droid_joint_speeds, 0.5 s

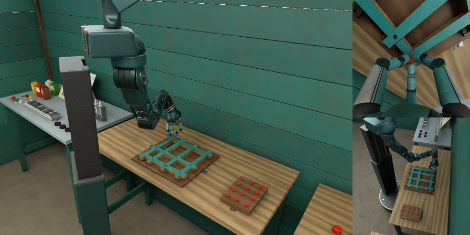R joints -54 29 74 -41 -102 -96, 405 326 63, 0 0 -100, -77 64 0, 10, tips 0 -13 152, 11 6 152, -11 7 152. Torso joints 775. Base. Camera -144 -968 836, 36 83 -43, 92 -39 2

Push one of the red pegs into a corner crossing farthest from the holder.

[0.00, -0.01, -0.09, 0.01, 0.07, 0.06, 1.00, 0.000, 0.000, 0.000, 0.000, 0.000, 0.000, 0.000, 0.000, 0.000, 0.000, 0.000, 0.000, 0.000]
